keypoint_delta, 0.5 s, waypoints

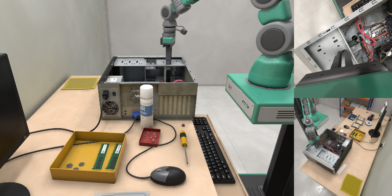R 116 336 1163, 0 100 0, -28 0 -96, 13. Camera 497, 0 43 90, 100 1 0

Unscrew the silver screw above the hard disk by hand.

R501500499522500474475500528
